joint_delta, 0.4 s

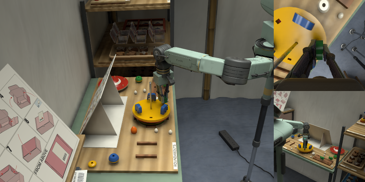R joints -47 109 91 107 72 83 -168, 701 -63 107, 0 -1 -100, -94 -34 1, 15. Torso joints 609. Base. Camera 935 1151 916, -7 -85 -53, -99 12 -6

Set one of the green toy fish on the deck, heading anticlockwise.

R498494506505507490498493 B500500500
